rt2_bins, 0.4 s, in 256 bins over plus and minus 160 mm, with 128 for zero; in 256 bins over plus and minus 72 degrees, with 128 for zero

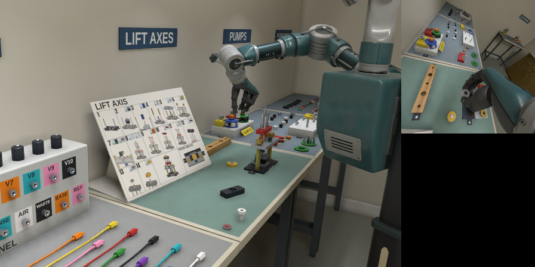R 553 -12 200, 18 1 -98, 7 -100 0, 15, tips 15 31 125, 24 61 126, 6 60 124, -10 43 56, -22 42 51. Base. Camera -512 930 504, 78 -57 -27, -58 -81 5

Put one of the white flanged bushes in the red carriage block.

0 76 108 157 127 128 80 255 128 128 128 128 128 128 128 129 129 128 128 128 128 128 128 128 128 128
